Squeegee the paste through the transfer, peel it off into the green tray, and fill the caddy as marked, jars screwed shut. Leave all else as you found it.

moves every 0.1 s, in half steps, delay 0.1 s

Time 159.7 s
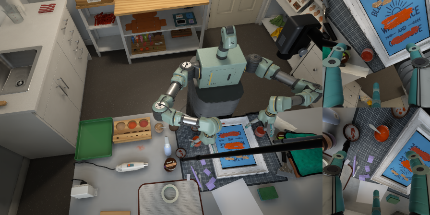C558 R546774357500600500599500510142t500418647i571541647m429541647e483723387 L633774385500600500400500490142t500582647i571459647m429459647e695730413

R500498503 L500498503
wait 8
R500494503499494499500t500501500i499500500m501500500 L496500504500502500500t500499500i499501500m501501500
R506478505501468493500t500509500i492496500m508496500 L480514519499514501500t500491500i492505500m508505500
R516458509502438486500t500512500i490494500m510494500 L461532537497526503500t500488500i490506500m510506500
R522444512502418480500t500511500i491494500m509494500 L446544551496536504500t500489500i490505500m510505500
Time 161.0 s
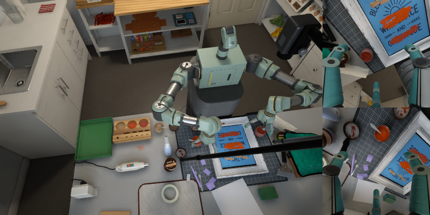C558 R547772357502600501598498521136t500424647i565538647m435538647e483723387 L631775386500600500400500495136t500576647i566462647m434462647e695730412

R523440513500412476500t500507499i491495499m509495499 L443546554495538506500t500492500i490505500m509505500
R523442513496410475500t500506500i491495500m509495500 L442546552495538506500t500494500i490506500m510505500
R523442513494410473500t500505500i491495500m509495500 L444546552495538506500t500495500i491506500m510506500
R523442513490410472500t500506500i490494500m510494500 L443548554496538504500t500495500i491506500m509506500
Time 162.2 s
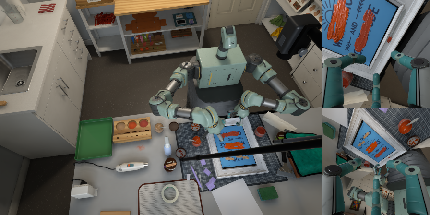C558 R561742363541590513468500595060t500454647i530517647m470517647e482713390 L607796408491599495413495549056t500545646i528484635m472484635e680747402

R525442514466420466500t500512500i489493500m511493500 Lt500488488
R523442513463422464500t500512500i490494500m510494500 Lt500490492i495503499m505503499
R523444513460424464500t500513500i495497500m505497500 Lt500492497i496502500m504502500
R523446513459428462500t500513500i497498500m503498500 Lt500494499
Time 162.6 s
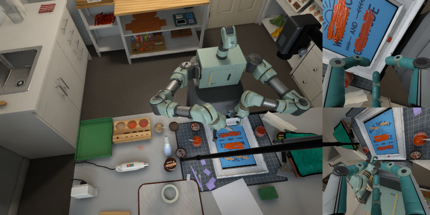C558 R566731365552584518430530565031t500470647i517510647m483510647e483712389 L607796408491599495413495549034t500529633i520488632m480488632e680747402

R522450512459434465500t500504498i494497497m506497497 Lt500495500
R516464509472456474500t500512494i481489489m519489489 Lt500495500
R509478505485476487500t500504499i496498498m504498498 Lt500496499i498501499m502501499
Rt500513496i488493493m512493493 Lt500494497i493504496m507504496
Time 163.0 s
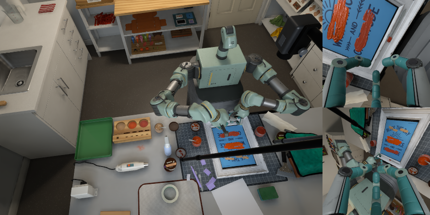C558 R569723367560577521421554528005t500483643i506503642m493503642e484713389 L607796408491599495413495548027t500523633i518489633m482489633e680747402

R500496503499498499500t500519491i480489485m520489485 Lt500499499i497502499m503502499
Rt500497502i505503503m495503503 Lt500500501i502499501m498499501
Rt500492504i510508505m490508505
Rt500492504
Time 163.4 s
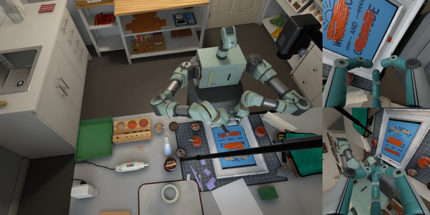C558 R570723367561577521421556526002t500488644i507503643m493503643e484713389 L607796408491599495413495548022t500520632i516491632m484491632e680747402

hold
Rt500499501
hold
hold
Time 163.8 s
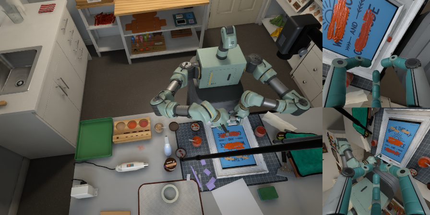C558 R570723367561577521421556526019t500482647i515509646m485509646e484713389 L607796408491599495413495548025t500520632i518490632m482490632e680747402

hold
R502498504
R503496506 L500496503
hold
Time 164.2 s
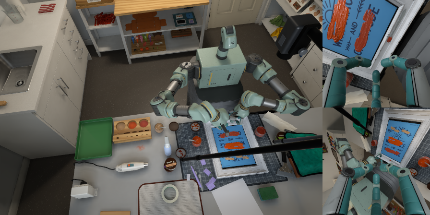C558 R570723367561577521421556526019t500482647i515509646m485509646e484713389 L607796408491599495413495548025t500520632i518490632m482490632e680747402

hold
L500498503
hold
hold
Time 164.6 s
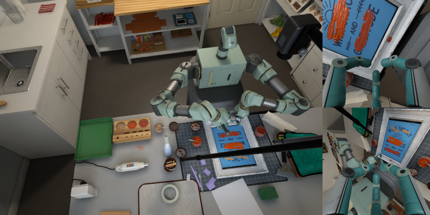C558 R570723367561577521421556526019t500482647i515509646m485509646e484713389 L607796408491599495413495548025t500520632i518490632m482490632e680747402

B498497495
B494491482
B489484468
R488496508 L493496505499500499500 B487481463
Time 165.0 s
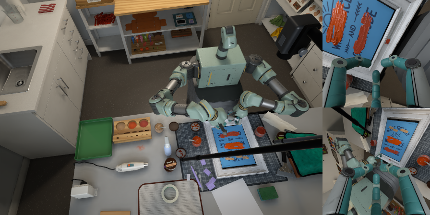C558 R565723368561577519422555529019t500482647i515509646m485509646e480713391 L603796408490599495414494551025t500520632i518490632m482490632e677747400

B490485472
hold
hold
L515502495
